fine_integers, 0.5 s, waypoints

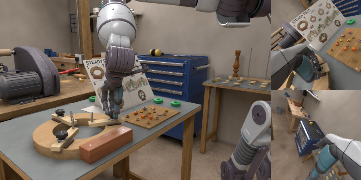R 599 53 573, 0 0 -100, 100 0 0, 119, tips 21 -14 152, 30 130 154, 6 130 155. L -83 714 83, 1 1 -100, -90 -44 -1, 32, tips 21 -31 153, 34 -84 154, 9 -83 154. Base. Camera -887 663 373, 97 -5 -24, -5 -100 0
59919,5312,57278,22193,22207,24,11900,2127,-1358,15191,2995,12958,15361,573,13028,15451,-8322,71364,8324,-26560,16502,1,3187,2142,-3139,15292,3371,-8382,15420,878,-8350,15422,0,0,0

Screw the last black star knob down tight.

59891,5336,57299,22191,22203,24,11900,2124,-1353,15192,2996,12954,15362,572,13023,15453,-8233,71355,8320,-16626,26564,-37,1623,2385,-5505,14695,3185,-7280,15127,886,-7269,15031,-1,3,-1
